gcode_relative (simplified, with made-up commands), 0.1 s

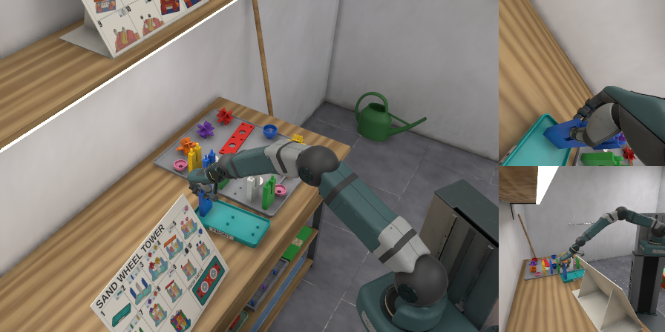R 270 -712 118, -16 -16 -97, 52 -85 6, 13, tips 15 31 125, 22 58 126, 4 60 125. Base. Camera 766 434 1332, -38 -65 -66, -88 48 3

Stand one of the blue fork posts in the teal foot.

G91 G1 X0.0 Y0.0 Z0.0 A0.0 B0.0 C0.0 S0.0
M100 (thumb) -1.1 -7.1 1.0
M100 (index) 0.7 5.1 1.0
M100 (middle) 0.2 2.1 0.1
